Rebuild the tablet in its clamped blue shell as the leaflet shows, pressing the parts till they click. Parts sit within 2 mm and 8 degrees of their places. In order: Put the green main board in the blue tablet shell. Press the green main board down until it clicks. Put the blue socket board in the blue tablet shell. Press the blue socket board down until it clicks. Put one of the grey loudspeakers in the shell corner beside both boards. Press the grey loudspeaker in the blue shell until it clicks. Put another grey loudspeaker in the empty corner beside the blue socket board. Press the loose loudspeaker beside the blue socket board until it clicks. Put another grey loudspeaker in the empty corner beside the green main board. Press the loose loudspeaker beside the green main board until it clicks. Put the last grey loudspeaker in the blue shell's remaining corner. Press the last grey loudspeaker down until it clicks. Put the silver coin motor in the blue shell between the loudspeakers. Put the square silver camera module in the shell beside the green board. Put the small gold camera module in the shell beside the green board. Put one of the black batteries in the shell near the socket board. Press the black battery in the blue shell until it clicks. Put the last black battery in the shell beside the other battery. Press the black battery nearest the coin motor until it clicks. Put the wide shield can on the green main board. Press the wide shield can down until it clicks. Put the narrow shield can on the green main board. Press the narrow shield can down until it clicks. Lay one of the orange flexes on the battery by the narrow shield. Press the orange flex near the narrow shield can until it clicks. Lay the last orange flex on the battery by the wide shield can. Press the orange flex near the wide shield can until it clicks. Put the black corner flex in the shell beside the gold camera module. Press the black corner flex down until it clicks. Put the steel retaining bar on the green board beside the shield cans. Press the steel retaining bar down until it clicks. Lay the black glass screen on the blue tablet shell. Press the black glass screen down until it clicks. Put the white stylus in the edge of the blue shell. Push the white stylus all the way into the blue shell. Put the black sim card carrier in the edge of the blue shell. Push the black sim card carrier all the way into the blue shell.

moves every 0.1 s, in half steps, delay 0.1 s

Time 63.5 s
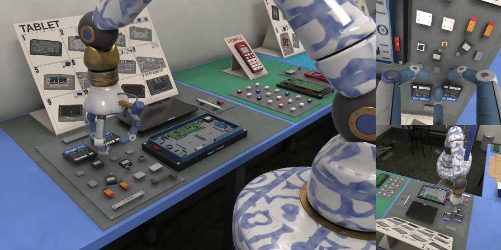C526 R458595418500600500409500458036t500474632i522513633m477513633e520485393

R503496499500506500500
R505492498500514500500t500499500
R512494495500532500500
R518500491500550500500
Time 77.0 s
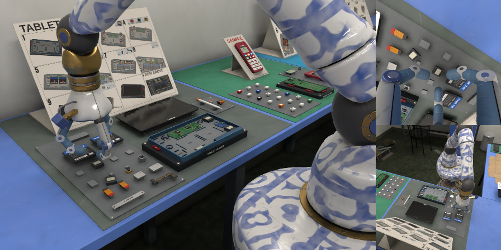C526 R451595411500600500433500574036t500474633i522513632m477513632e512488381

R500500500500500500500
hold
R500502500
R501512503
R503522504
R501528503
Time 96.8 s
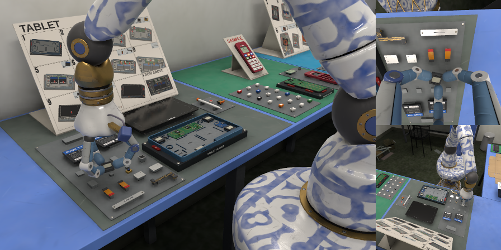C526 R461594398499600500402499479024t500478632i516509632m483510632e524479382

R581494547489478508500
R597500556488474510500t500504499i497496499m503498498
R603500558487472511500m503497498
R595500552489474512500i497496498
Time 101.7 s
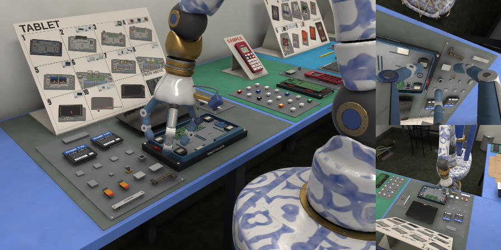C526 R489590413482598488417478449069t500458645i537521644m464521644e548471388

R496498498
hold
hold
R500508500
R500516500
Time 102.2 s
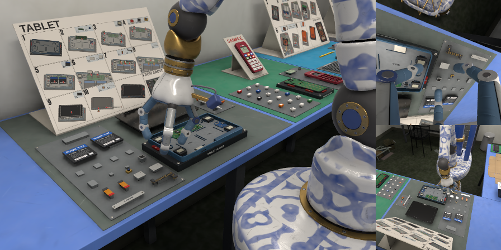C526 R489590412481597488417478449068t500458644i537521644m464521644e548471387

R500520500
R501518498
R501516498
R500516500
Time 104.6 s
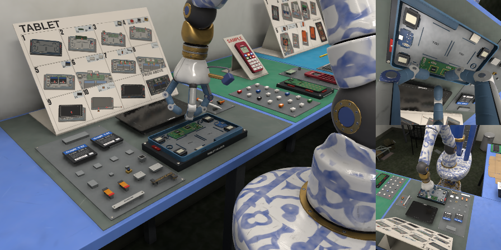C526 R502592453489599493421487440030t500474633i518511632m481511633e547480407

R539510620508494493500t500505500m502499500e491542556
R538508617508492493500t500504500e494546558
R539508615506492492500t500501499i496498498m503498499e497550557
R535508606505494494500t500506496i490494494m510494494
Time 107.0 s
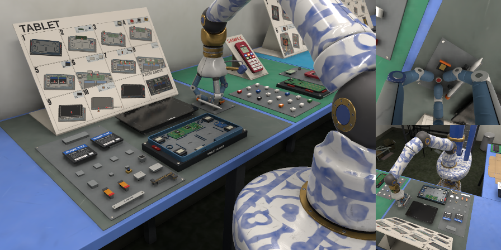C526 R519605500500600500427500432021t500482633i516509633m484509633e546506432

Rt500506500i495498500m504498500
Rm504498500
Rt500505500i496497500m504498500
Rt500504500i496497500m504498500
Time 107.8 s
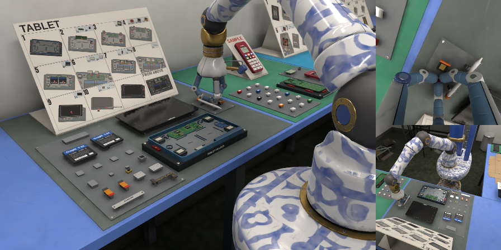C526 R519605500500600500427500432007t500489633i510505633m489506633e546505432

Rm504498496
Ri496498497
hold
Rm504498498
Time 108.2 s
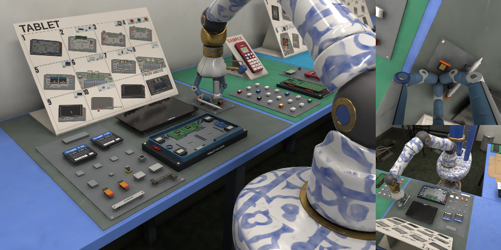C526 R519605500500600500427500432006t500489632i509506632m490506632e546505432

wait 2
R500492500
R500480500
R500462500
R497450496
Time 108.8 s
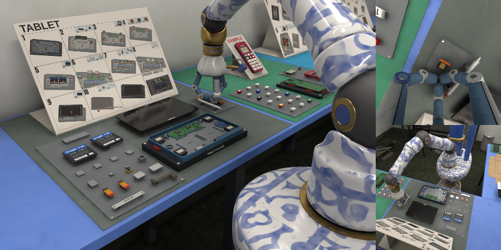C526 R519602500500600500427500432006t500490632i509506632m490506632e546504431

R494452481i497497497
R487462464499500502500
R476480438
R466492414497500501500
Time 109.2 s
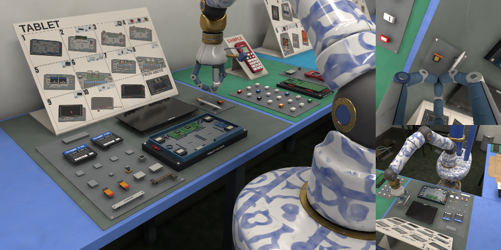C526 R517593495499600500427500432006t500489632i510505632m490506632e546496425

R461498394496500503500
R458500383496500503500
R455500379495500502500
R453500378495500502500
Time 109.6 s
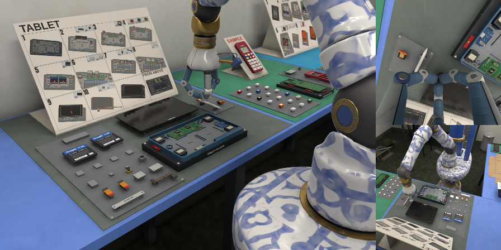C526 R510593476498600499426498432006t500489632i510505632m490506632e545487416

R455500379494500503500
R458500378494498503500
R458500381
R457500387495500502500
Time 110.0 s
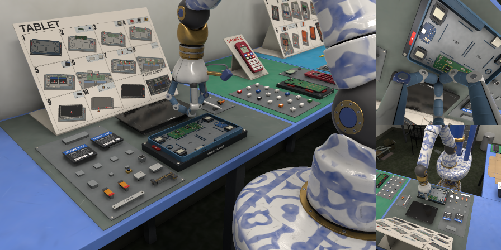C526 R499593448496600496427494432006t500489632i510505632m490506632e543478401

R462500401
R469502416496500503500
R477504436
R485510456496500503500
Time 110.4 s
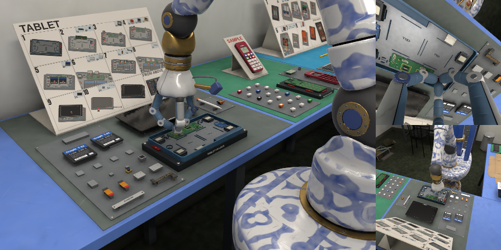C526 R492593428494600495427492432006t500489632i510505632m490506632e542475394

R491516479i497497498m503497497
R497518494
R500512500
hold
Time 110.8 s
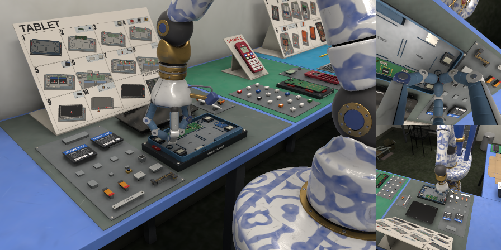C526 R490596424493600494427491432006t500489632i510505632m490506632e541476395

hold
hold
R500506500
R500512500
R500514500
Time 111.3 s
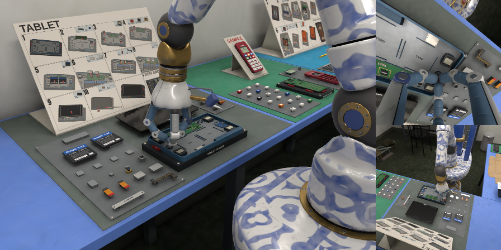C526 R490598424493600493427491432006t500489632i510505632m490506632e540476396

R500512500t500502499i498498499m502498498
Rt500501499i499499499m501499499
Rt500499500i501500500m499500500
Rt500498500i501501500m499501500
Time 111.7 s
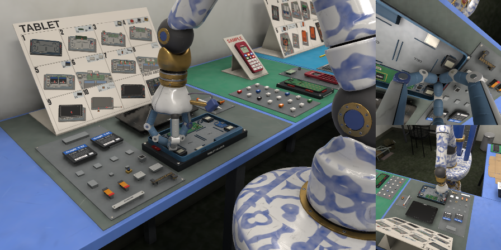C526 R490600424493600493427491432006t500489632i510505632m490506632e539477397

Rt500497500i502502500m498502500
Rt500496500i503503500m497502500
Ri503502500
Rt500498500
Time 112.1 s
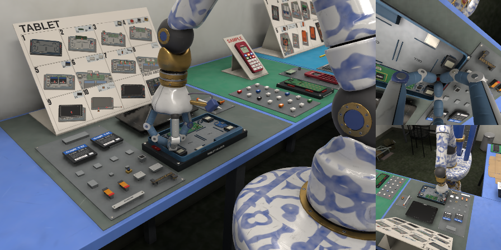C526 R490600424493600493427491432012t500486632i512507632m488507632e539477397

hold
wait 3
R500498500
R500488500
R500476500
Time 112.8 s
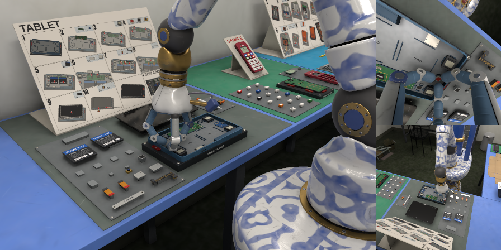C526 R490599424493600494427491432015t500485632i513507632m487508632e540476396

R500474500
R500476500
R500486500498500499500
hold
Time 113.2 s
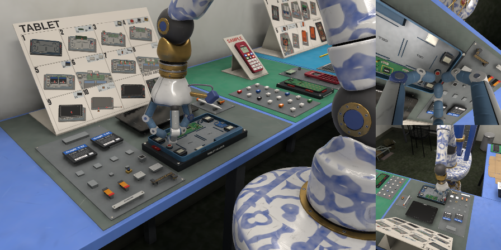C526 R490594424493600493427491433015t500485632i513507632m487508632e542475394

hold
hold
R496500498500508500500t500497500i503502500m497502500
R491500495499518497500t500494500i505503500m495503500
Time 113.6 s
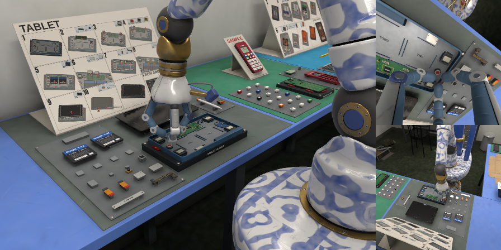C526 R490594424493600493425490434016t500484632i514508632m486508632e541475394

R481502488500534496500
R474502484501550494500
R465502481502568492500
R461502480502578492500e458508473
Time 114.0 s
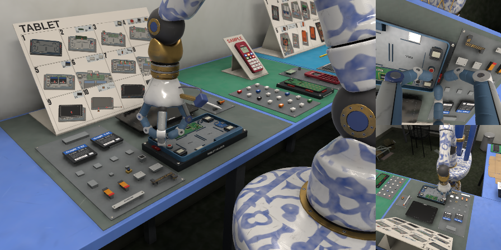C526 R485594421496600496407494463026t500479632i518510632m482511632e537475391

R459504479502578492500e459508471
R463502480503570495500e464508474
R470502484502558496500
R477502488502546496500
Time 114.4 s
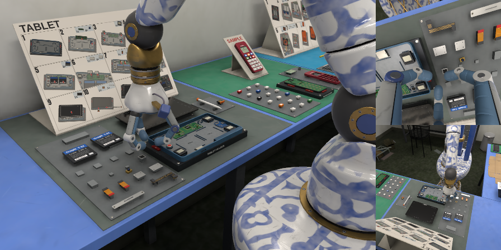C526 R477595418499600499401499513026t500478632i518510632m482511632e529477386

R486502493501530498500
R491500495501518498500
hold
R498500499500504500500
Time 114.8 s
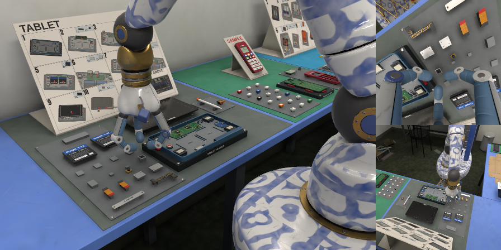C526 R475595417501600500404500528026t500478632i518510632m482511632e526478385

hold
hold
R503510499502498501500
R503522499
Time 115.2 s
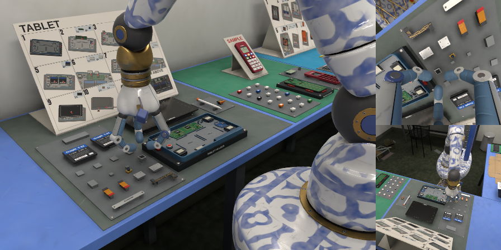C526 R475596416500600500404500529026t500479632i518510632m482511632e526478385

R502528501
R501526503
R502522501
R500518500
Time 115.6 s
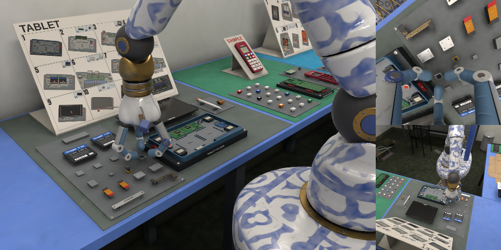C526 R475602417500600501404500528026t500479632i518510632m482511632e524480386

R500510500
hold
hold
Rt500503500i498499500m502499500
Rt500509500i493496500m507496500
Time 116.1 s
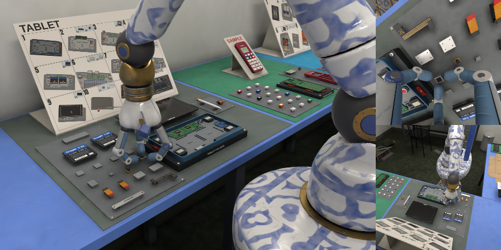C526 R475603417500600501404500528026t500479632i518510632m482511632e523481387

Rt500501500i499500500m501500500
Rt500502499i496498498m503498498
Rt500502500i497499500m502498500
Ri496498501m503498501
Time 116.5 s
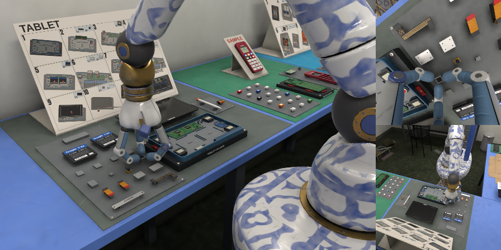C526 R475603417500600501404500528017t500483632i514508632m486508631e523481387

Ri497498501m503498501
Rt500499500i500499500m500500501
Rt500501499i498498498m502499498
Rt500503498i496498497m504498497
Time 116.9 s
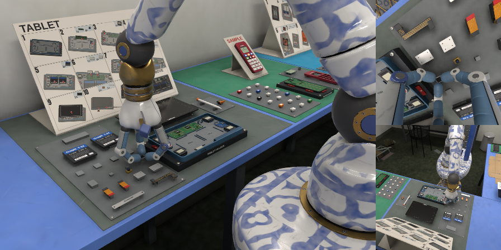C526 R475603417500600501404500528014t500485632i513507633m487507633e523481387

hold
hold
Rm504497498
hold
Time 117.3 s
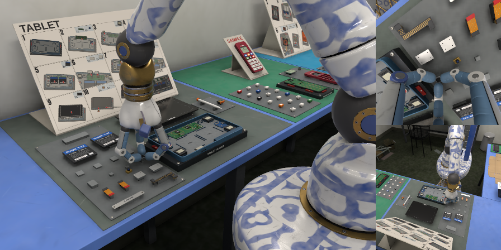C526 R475603417500600501404500528012t500485632i512507632m488507632e523481387

hold
hold
R500492500
R500480500
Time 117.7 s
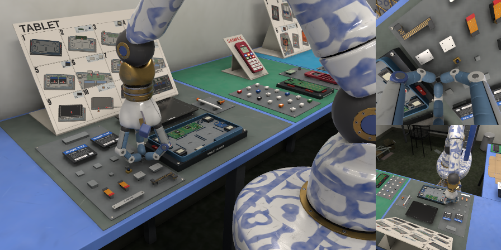C526 R475602417500600501404500528012t500485632i511507632m488507632e523480386

R502462501m503497498
R505452507502500501500t500502499i498499499m502498498
R517460524505502503500
R527476543511502506500
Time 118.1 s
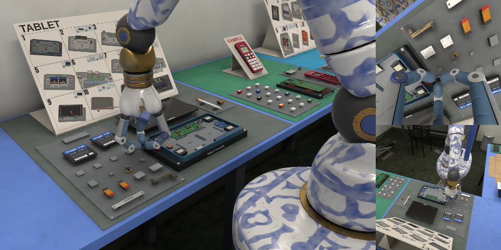C526 R477594419499600502404498529012t500485632i511507632m487507632e528477384

R540490562515502510500
R546498572517502511500
R543500565515502510500
R531502548512502507500
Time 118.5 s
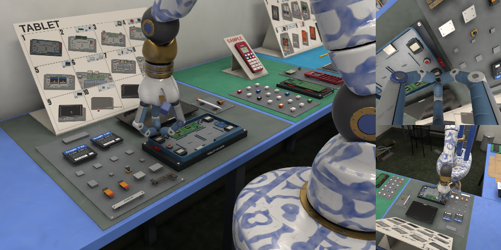C526 R485593432492599513405488529012t500485632i511507632m487507632e534474385

R517510527m503497497
R507516513i499500500m502498498
R501514503502500501500
hold
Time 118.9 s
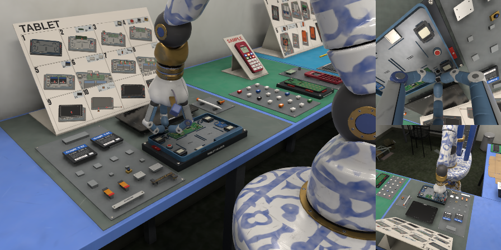C526 R487595436490598516406486529012t500485632i511507632m487507632e534475387

hold
hold
R502504501502496501500
R502510501504490502500
R502514501
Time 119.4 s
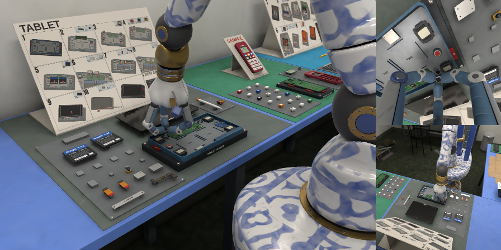C526 R488596436489598517405485527012t500486632i511507632m487507632e534475387

R500514500500496500500
Rt500501500i500499500m501499500
Rt500499500i501500500m499500500
Rt500498500i501501500m499501500
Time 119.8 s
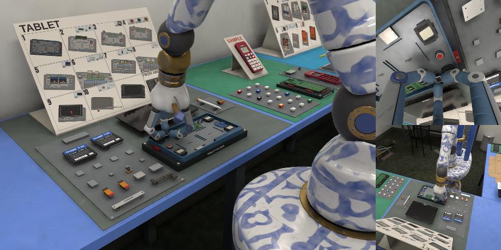C526 R488598436489598517404485524012t500486632i512507632m487507632e534476388

Rt500497500i502502500m498502500
Rt500496500i504503500m497503500
Ri504502500
hold
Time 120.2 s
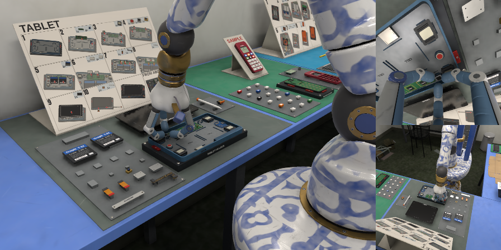C526 R488598436488598517404484524017t500483632i513508632m486508632e534476388

hold
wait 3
R500498500
R500488500
R500476500
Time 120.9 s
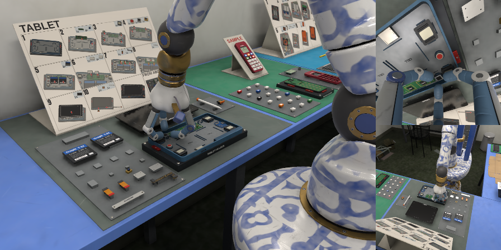C526 R488598436489598517404485524022t500481632i516510632m484509632e534475388

R500472500
R500476500
hold
R500496500
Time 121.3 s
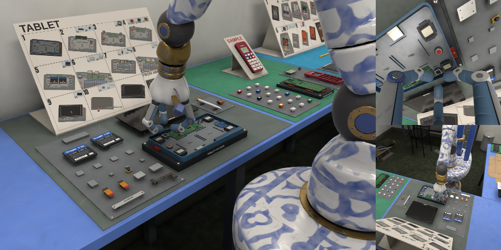C526 R488593436488598517404484524022t500481632i516510632m484509632e537474386

hold
hold
R495500488499490497500
R484502474498480495500
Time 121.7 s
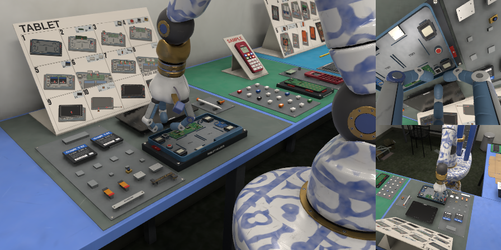C526 R487593435489598516404485522022t500481632i516510632m484509632e536474386

R468502449495462493500
R455504427494446490500
R447506411491434491500
R445506408489432490500
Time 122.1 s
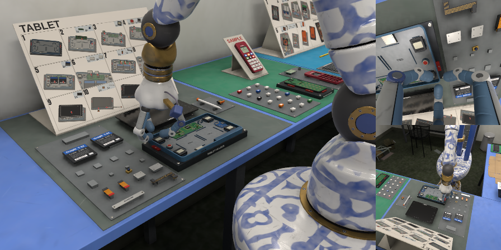C526 R479594421491599509401492487022t500481632i516510632m484509632e534475385

R452506419489440492500
R460504434491452495500
R474502455492466498500
R483502473496478500500
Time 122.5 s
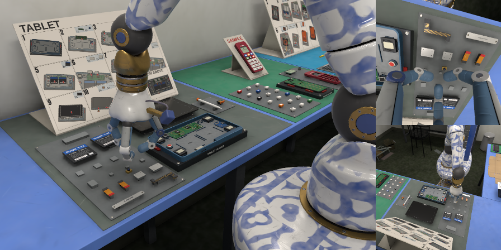C526 R470595407494600500412494454022t500481632i516510632m484509632e530477386

R493502487497490501500
hold
R500498500
hold
hold
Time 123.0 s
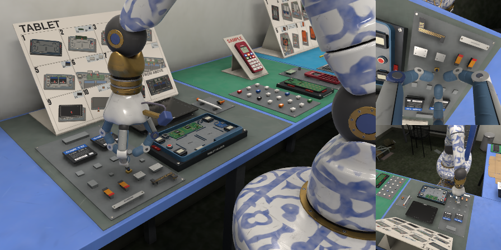C526 R469595405494600498414494450022t500481632i516510632m484509632e529477386

hold
R502508501
R502518501
R501528503
R501532503
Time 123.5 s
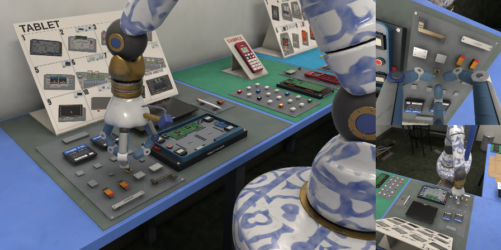C526 R469598406494600498414493450022t500481632i516510632m484509632e528478388

R502530501498498499500
R501522498
R500518500
R500514500
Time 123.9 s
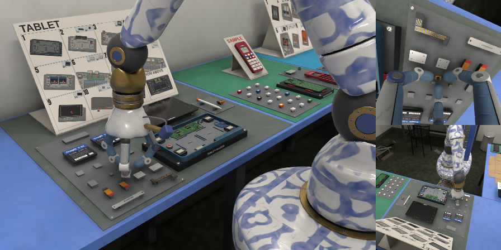C526 R469604406494600497414494449022t500481632i516510632m484509632e525481390

hold
hold
Rt500503500i498499500m502499500
Rt500505500i496498500m504498500
hold
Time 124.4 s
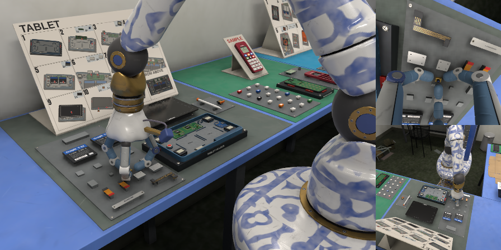C526 R469605406494600497414493449020t500482632i516509632m485509632e524481390

R500502500t500504500i496498500m504498500
Rt500504500i496497500m504498500
R500500500i496497500m503497500
Rt500503501i496497500m503497500
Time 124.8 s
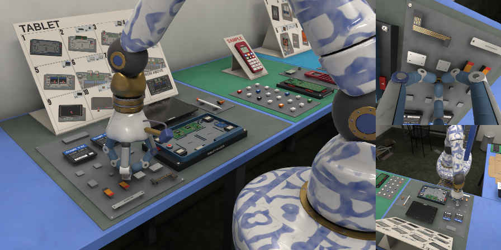C526 R469605406494600497414493449009t500488632i511507633m489507632e524481390

Rt500499500i499499499m501499499
Rt500502498i496499497m504497497
Ri496498496m504497496
Rt500503498i495498497m505497497
hold
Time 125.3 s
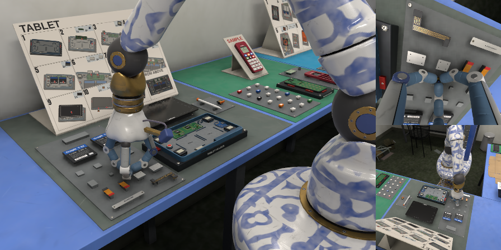C526 R469605406494600497414493449008t500488632i511505632m489507632e524481390

hold
R502502501
hold
hold
R500492500
